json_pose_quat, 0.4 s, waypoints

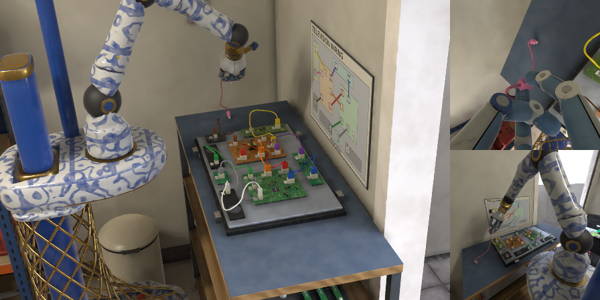R 493 218 224, 1 62 -78, -8 -78 -62, 19, tips 0 28 103, 12 2 148, -11 2 148. Base. Camera 107 -1742 1053, 15 86 -49, 98 -21 -6
{"arm": {"position": [0.493, 0.218, 0.224], "rotation": [0.328, -0.944, 0.039, 0.011], "gripper": 0.019, "thumb": [0.000, 0.028, 0.103], "index": [0.012, 0.002, 0.148], "middle": [-0.011, 0.002, 0.148]}, "base": [0.000, 0.000, 0.000]}

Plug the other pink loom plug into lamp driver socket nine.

{"arm": {"position": [0.494, 0.207, 0.220], "rotation": [0.338, -0.941, 0.029, 0.008], "gripper": 0.004, "thumb": [0.000, 0.028, 0.102], "index": [-0.001, -0.002, 0.142], "middle": [0.001, 0.002, 0.143]}}
